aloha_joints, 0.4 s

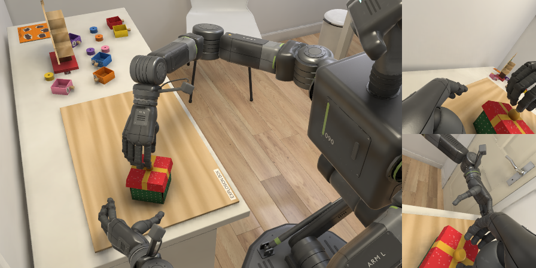R joints 90 55 -72 98 98 -68 -17, 523 -203 944, 0 0 -100, 53 85 0, 40, tips 15 19 124, 21 75 125, 3 75 126, -13 73 122, -27 74 110. L joints 69 11 -58 51 127 -52 -7, 596 -94 894, -47 -82 -34, -84 53 -11, 96, tips 15 18 120, 21 -110 122, 4 -112 122, -13 -112 119, -28 -110 98. Torso joints 216. Base. Camera 656 468 1664, -28 -67 -69, -93 37 1
[1.196, 0.194, -1.012, 0.887, 2.220, -0.903, -0.124, 1.00, 0.015, 0.018, 0.120, 0.021, -0.110, 0.122, 0.004, -0.112, 0.122, -0.013, -0.112, 0.119, -0.028, -0.110, 0.098, 1.569, 0.960, -1.249, 1.712, 1.707, -1.183, -0.290, 0.42, 0.015, 0.019, 0.124, 0.021, 0.075, 0.125, 0.003, 0.075, 0.126, -0.013, 0.073, 0.122, -0.027, 0.074, 0.110, 0.216, 0.000, 0.000, 0.000]

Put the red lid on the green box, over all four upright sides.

[1.196, 0.194, -1.013, 0.887, 2.219, -0.902, -0.124, 1.00, 0.016, 0.019, 0.119, 0.022, -0.114, 0.120, 0.004, -0.112, 0.122, -0.013, -0.113, 0.118, -0.028, -0.110, 0.099, 1.641, 1.002, -1.190, 1.714, 1.777, -1.296, -0.293, 0.51, 0.015, 0.015, 0.124, 0.021, 0.078, 0.125, 0.004, 0.079, 0.125, -0.013, 0.080, 0.122, -0.027, 0.082, 0.109, 0.216, 0.000, 0.000, 0.000]
